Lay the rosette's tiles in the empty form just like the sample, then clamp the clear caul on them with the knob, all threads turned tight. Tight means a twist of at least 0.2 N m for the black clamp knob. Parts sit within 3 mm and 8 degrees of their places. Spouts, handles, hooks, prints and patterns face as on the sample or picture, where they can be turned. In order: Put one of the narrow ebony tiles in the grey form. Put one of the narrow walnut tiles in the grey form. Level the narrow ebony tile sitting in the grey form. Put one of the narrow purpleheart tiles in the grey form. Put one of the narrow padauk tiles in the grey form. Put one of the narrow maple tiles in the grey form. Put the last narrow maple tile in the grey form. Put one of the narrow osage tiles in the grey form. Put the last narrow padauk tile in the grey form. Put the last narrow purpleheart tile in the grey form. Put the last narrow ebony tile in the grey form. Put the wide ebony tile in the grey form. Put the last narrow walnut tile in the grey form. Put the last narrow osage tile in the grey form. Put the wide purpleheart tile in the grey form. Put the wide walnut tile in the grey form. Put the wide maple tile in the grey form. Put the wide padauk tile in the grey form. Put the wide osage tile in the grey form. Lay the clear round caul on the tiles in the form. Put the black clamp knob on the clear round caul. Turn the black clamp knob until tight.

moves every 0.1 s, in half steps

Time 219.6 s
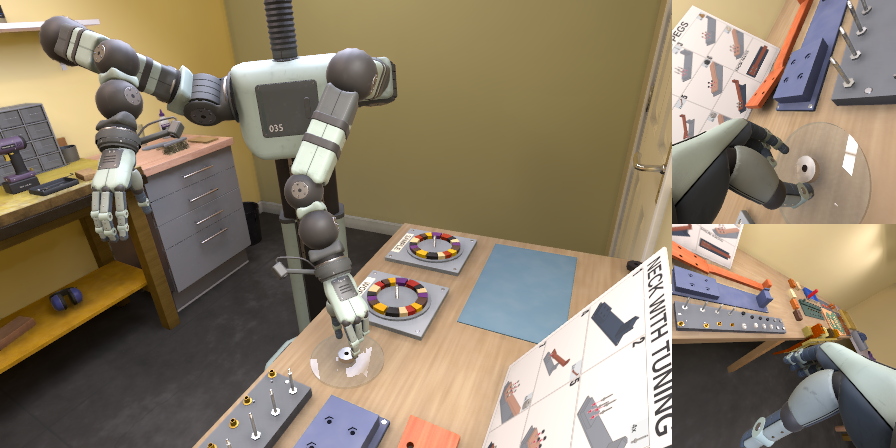C526 R412564402500600500500500400081t513490603i518589604m503590605r489590602e368494475 L495623388500600500453500588027t513489605i513433605m505464562r492466555e507520445

L501510503
L503510503
L503510503
L501510503
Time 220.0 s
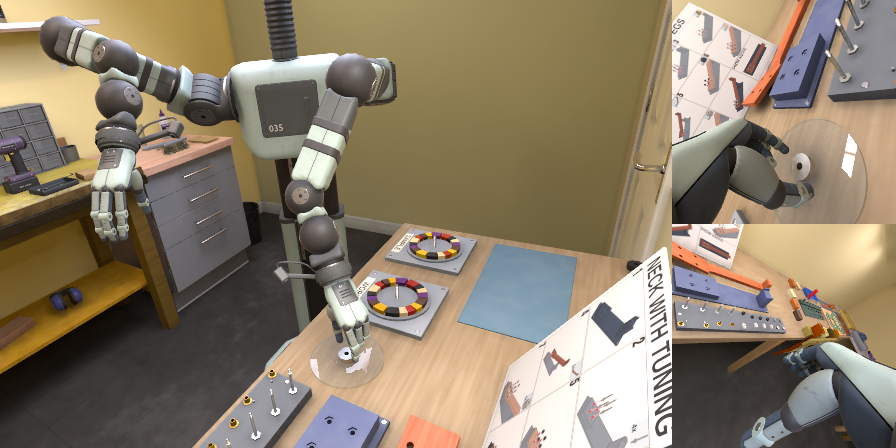C526 R412564402500600500500500400081t513490603i518589604m503590605r489590602e368494475 L495626388500600500453500588027t513489605i513433605m505464562r492466555e506522444

L501510503
L501510503
L501510503
L501510503
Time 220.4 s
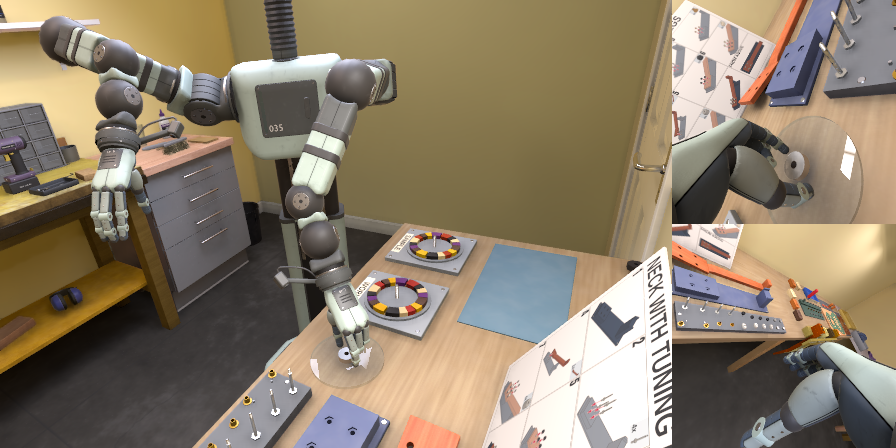C526 R412564402500600500500500400081t513490603i518589604m503590605r489590602e368494475 L495628388500600500453500589027t513489605i513433605m505464562r492466555e506524444

L501498503
hold
hold
hold
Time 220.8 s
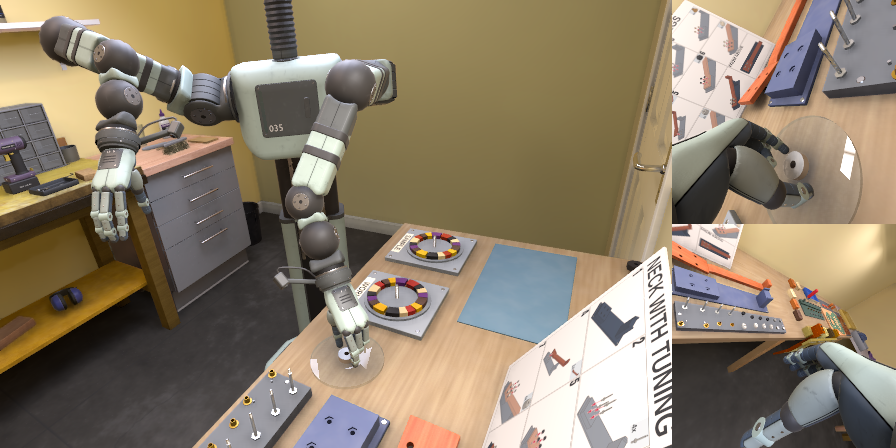C526 R412564402500600500500500400081t513490603i518589604m503590605r489590602e368494475 L495628388500600500453500589027t513488605i513433605m505464562r492466555e506524444

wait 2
Lt500499500i500501500
Lt500496500i500504500
Lt500495500i500505500
Lt500495500i500505500
Lt500495500i500505500
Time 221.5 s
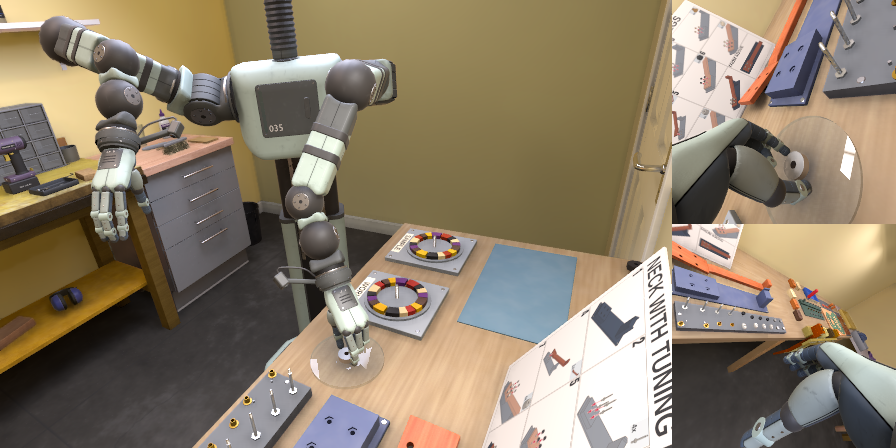C526 R412564402500600500500500400081t513490603i518589604m503590605r489590602e368494475 L495628388500600500453500589021t513484605i513437605m505464562r492466555e506524444

Lt500495500i500505500
Lt500495500i500506500
Lt500495500i500506500
Lt500498499i500503499
L503500503t500489497i501511497m500500499r500500499
